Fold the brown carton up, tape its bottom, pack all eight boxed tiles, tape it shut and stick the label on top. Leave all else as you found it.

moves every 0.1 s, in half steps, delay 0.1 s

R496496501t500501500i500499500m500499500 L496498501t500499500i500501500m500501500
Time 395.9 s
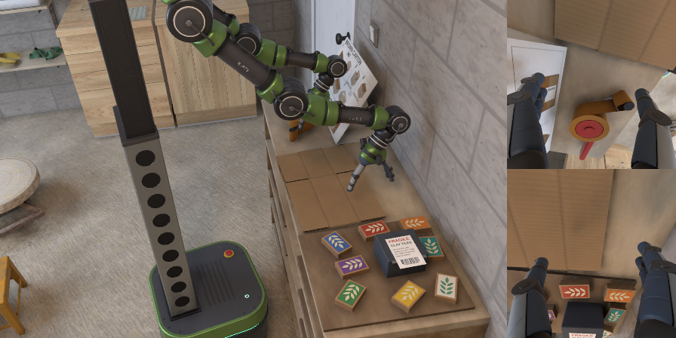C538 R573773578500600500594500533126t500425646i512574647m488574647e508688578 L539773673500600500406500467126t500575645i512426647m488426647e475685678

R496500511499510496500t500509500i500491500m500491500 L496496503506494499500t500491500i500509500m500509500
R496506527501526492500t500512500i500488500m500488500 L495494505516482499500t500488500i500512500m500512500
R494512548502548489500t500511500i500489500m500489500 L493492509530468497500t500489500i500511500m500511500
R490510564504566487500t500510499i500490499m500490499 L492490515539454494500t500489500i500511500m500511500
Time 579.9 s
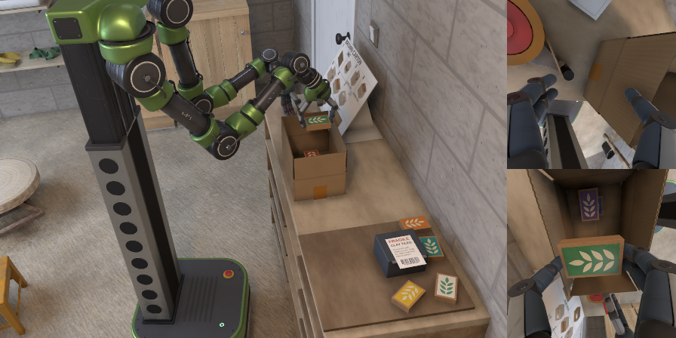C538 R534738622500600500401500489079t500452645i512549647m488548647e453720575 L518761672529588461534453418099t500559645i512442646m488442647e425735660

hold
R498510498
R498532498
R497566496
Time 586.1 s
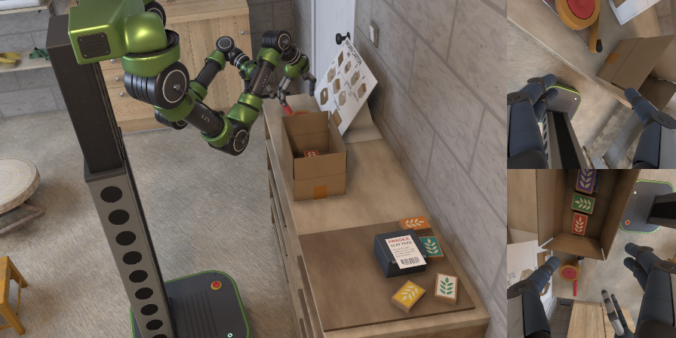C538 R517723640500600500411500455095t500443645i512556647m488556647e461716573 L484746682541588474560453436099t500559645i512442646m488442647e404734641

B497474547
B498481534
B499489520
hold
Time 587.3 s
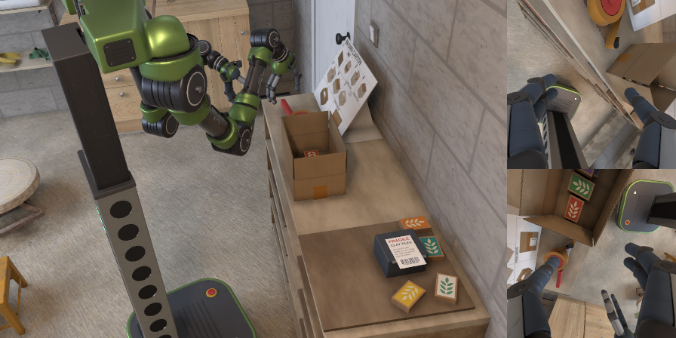C538 R507723647500600500419500441095t500443645i512556647m488556647e463716571 L469746683544588481570453446099t500559645i512442646m488442647e396734630

R520504487503514506500t500499500i500501500m500501500 L518502497498508500500
R542512475508530513500 L539506492498516498500
R576522457514552524500 L571510488496524499500
R600530445519568531500 L597510484496530499500
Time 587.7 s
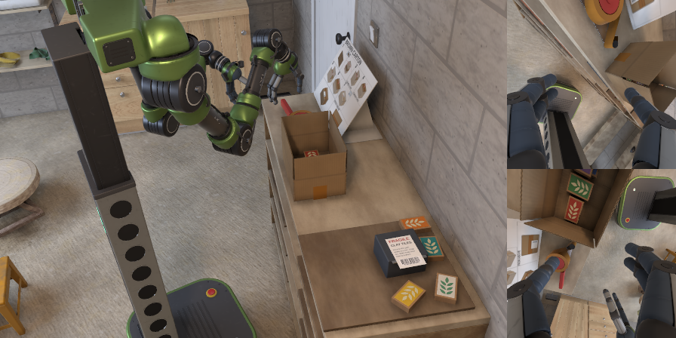C538 R510724645497600502415498447096t500443645i512556647m488556647e465716570 L471746683544587478568452444099t500559645i512442646m488442647e397734632

R613534435524580535500 L618508479498534498500
R613534433526586536500 L630506475500536498500
R606532432527588538500 L633504472502536498500
R598530431527590538500 L631502468502534498500
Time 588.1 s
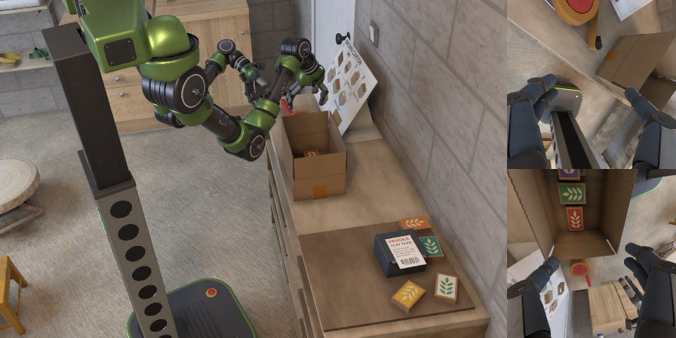C538 R528730636482597519402485486097t500442645i512556647m488557647e474716564 L490749680539587469556451433099t500559645i512442646m488442647e408731642

R594528432527590538500 L624502467504534499500
R590526432528590536500 L614502467504532499500
R586526433528590536500 L592502471504528499500
R582524434528592536500 L567500475504522499500
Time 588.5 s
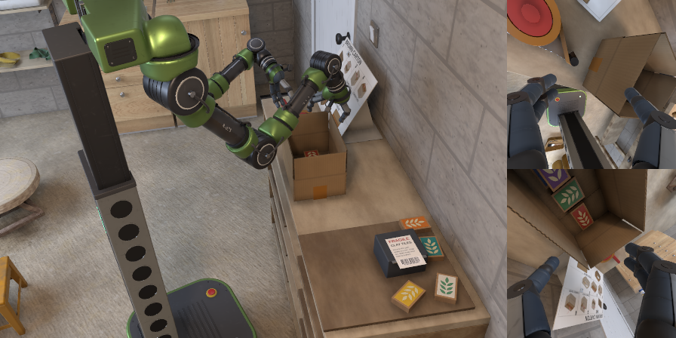C538 R544735626478586545413461532097t500442645i512556647m488557647e482717556 L511750675532587463541452423099t500559645i512442646m488442647e424723650

R580522434526592536500 L538500484502514500500
R578522432526592536500
R578522430524592535500
R575524429524592537500
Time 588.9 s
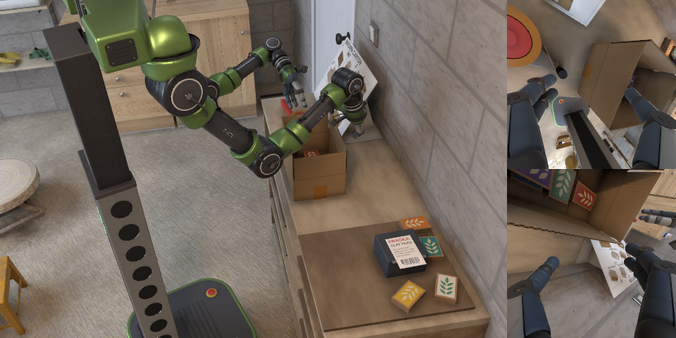C538 R559739616492574567450438561097t500442645i512556647m488557647e485718547 L520750672528588460533453418099t500559645i512442646m488442647e432718653

R575524427524592537500
R575524425522592537500
R572526419522592537500
R569528416520592537500
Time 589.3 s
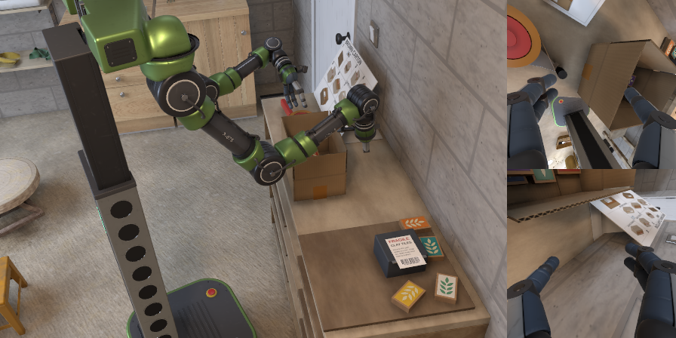C538 R572743604516564575501424565097t500442645i512556647m488557647e488719540 L520750672528587460532453418099t500559645i512442646m488442647e432718653

R565530412520592537500
R562530409518592538500
R559530405518592538500
R559532403519592539500
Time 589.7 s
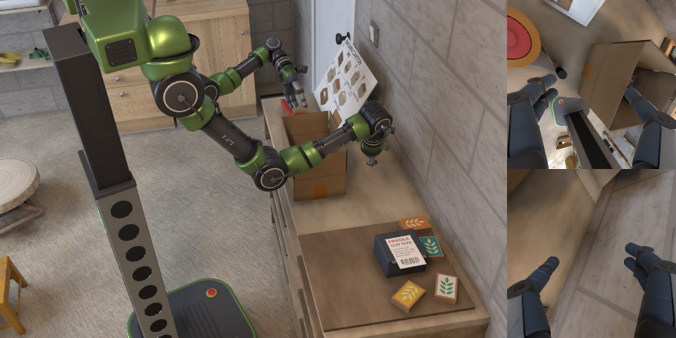C538 R585748589541562567548423541097t500442645i512556647m488557647e489719535 L520750672528587460532453418099t500559645i512442646m488442647e432718653

R554532400517592540500
R550532397517592540500
R543530394517592540500
R539530392519592539500 L498498498
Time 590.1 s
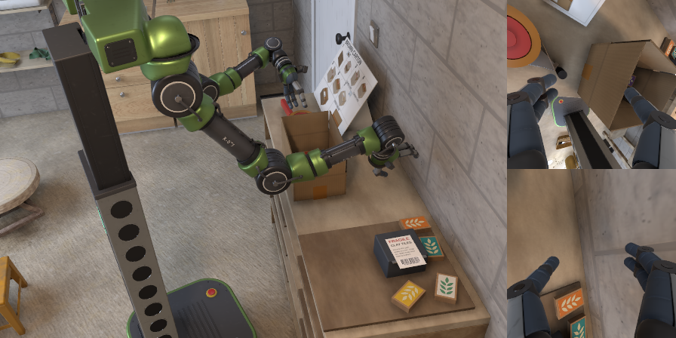C538 R595754572557568546577436499097t500442645i512556647m488557647e492718530 L520750671528587460532453418099t500559645i512442646m488442647e432718653

R537526393519592539500
R533526391519590541500
R529522392521590541500
R527516392521590539500
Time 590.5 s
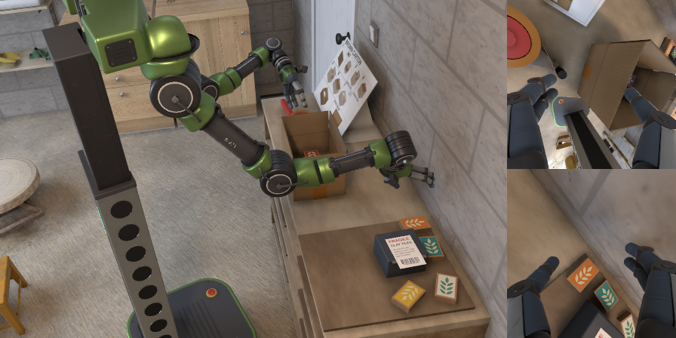C538 R602759554559578522576457451097t500442645i512556647m488557647e496716524 L520750671528587460532453418099t500559645i512442646m488442647e432718653

R523512393523592539500
R521506395523590539500
R520502397524588537500
R519498404524582535500
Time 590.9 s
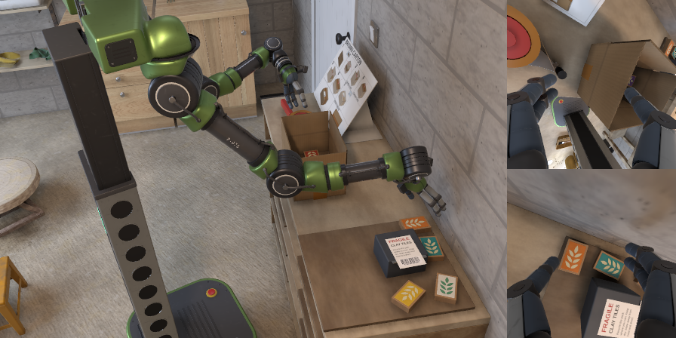C538 R606762535546589505546482413097t500442645i512556647m488557647e502711518 L520750671528587460532453418099t500559645i512442646m488442647e432718653

R513496421521568527500
R508496440516552522500
R502496465508532513500
R499496484
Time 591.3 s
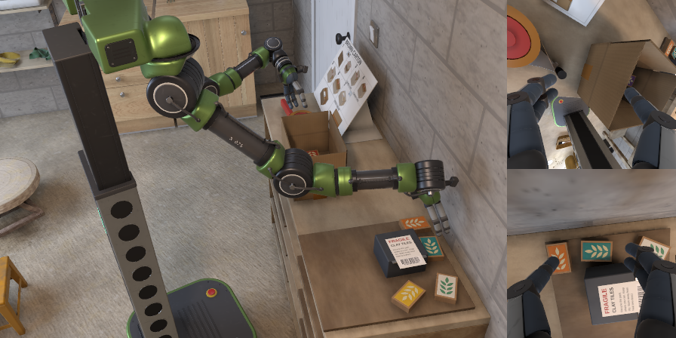C538 R609762520530595501507498400097t500442645i512556647m488557647e507706512 L521750671528587461532453418099t500559645i512442646m488442647e432718653

hold
hold
hold
hold
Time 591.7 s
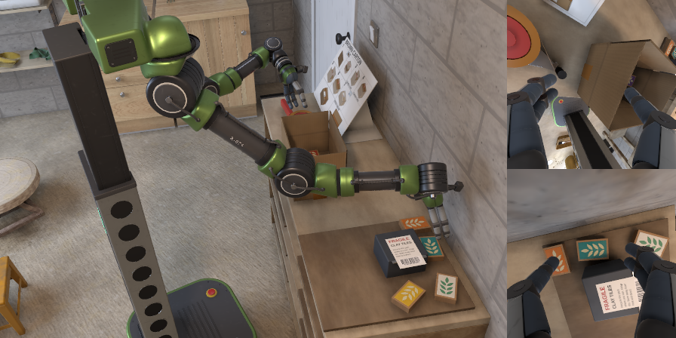C538 R609762518527596500500500400097t500442645i512556647m488557647e508705511 L520750671528587460533453418099t500559645i512442646m488442647e432718653

hold
R496496503 L496498503
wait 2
R496498501
R496498501
hold
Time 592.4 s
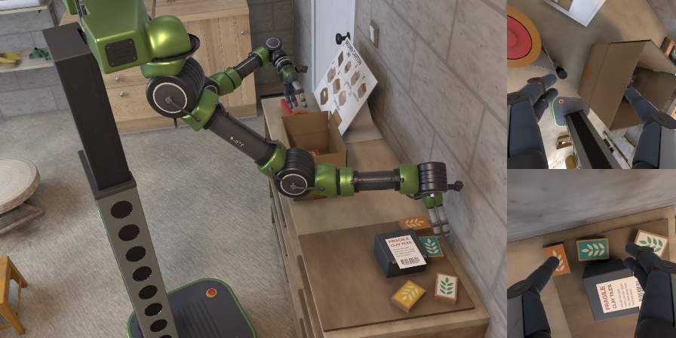C538 R609762519527596500501500400097t500442645i512556647m488557647e508705511 L520750672528587460532453418099t500559645i512442646m488442647e432718653

hold
R498502500 L498504500
R498516500e504514501 L498516500e504514501
R498534500e502534502 L498534500e504534501
R496548501e502550502 L498548500e504550501
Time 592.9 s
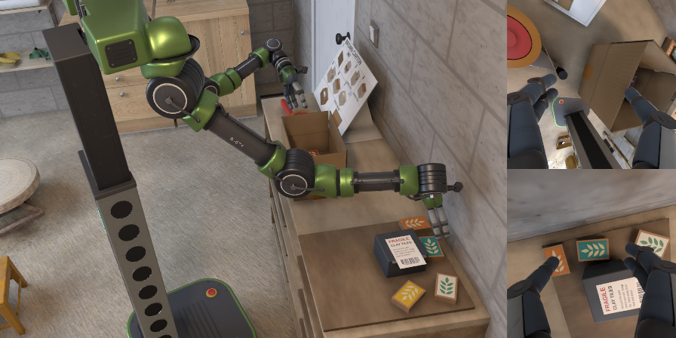C538 R609764519527596500501500400097t500442645i512556647m488557647e508706511 L520752672528587461532453418099t500559645i512442646m488442647e432718653

R496550501e502554500 L498550500e504552501
R498540500e502542500 L498542500e502542502
R498524500
hold
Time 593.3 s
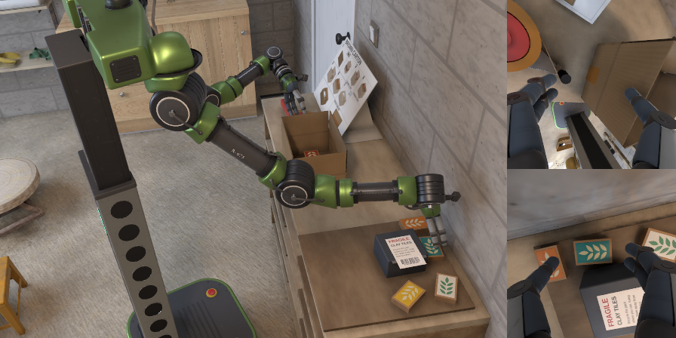C538 R609772519527596500501500400097t500442645i512556647m488557647e508715511 L521760672528587460533453418099t500559645i512442646m488442647e432727653

hold
R496498501
R496498501
hold
L498500500
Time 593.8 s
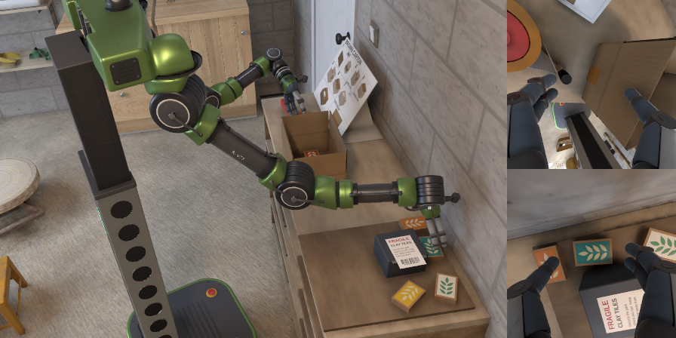C538 R609773519527596500501500400097t500442645i512556647m488557647e508716511 L520760672528587460533453418099t500559645i512442646m488442647e432728653

R494498503496492499500t500508500i500493500m500493500
R491496510488478498500t500512500i500489500m500489500
R485494519477460496500t500512500
R480494528466440493500t500502500i500499500m500499500
R479494534456424493500t500510500i500493500m500493500
